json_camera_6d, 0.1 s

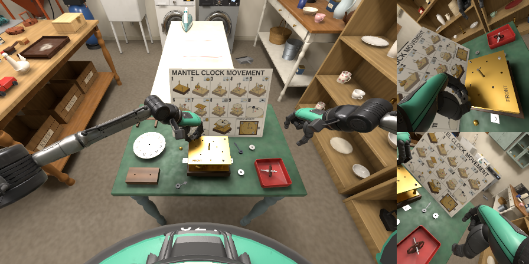R 330 6 574, -1 61 79, -26 -76 59, 39, tips 15 9 124, 15 84 125, 6 43 74, -10 41 66, -21 39 60. L -24 19 649, -2 62 79, -85 40 -34, 17, tips 19 -31 124, 23 -63 125, 5 -61 124, -10 -42 57, -22 -42 51. Base. Head 0 52. Camera 1489, 0 -62 -78
{"right": {"position": [0.330, 0.006, 0.574], "rotation": [-0.967, 0.198, -0.162, -0.256, -0.764, 0.592], "gripper": 0.039, "thumb": [0.015, 0.009, 0.124], "index": [0.015, 0.084, 0.125], "middle": [0.006, 0.043, 0.074], "ring": [-0.010, 0.041, 0.066], "little": [-0.021, 0.039, 0.060]}, "left": {"position": [-0.024, 0.019, 0.649], "rotation": [0.526, 0.673, -0.520, -0.850, 0.405, -0.336], "gripper": 0.017, "thumb": [0.019, -0.031, 0.124], "index": [0.023, -0.063, 0.125], "middle": [0.005, -0.061, 0.124], "ring": [-0.010, -0.042, 0.057], "little": [-0.022, -0.042, 0.051]}, "base": [0.000, 0.000, 0.000], "head": [0.002, 0.899]}

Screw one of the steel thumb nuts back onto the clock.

{"right": {"position": [0.330, 0.007, 0.574], "rotation": [-0.966, 0.198, -0.164, -0.257, -0.763, 0.593], "gripper": 0.039, "thumb": [0.015, 0.009, 0.124], "index": [0.015, 0.084, 0.125], "middle": [0.006, 0.043, 0.075], "ring": [-0.010, 0.041, 0.066], "little": [-0.021, 0.039, 0.060]}, "left": {"position": [-0.024, 0.020, 0.649], "rotation": [0.109, 0.783, -0.613, -0.994, 0.079, -0.075], "gripper": 0.001, "thumb": [0.013, -0.042, 0.120], "index": [0.022, -0.057, 0.123], "middle": [0.006, -0.056, 0.122], "ring": [-0.010, -0.042, 0.056], "little": [-0.021, -0.041, 0.051]}, "base": [0.000, 0.000, 0.000], "head": [0.000, 0.898]}
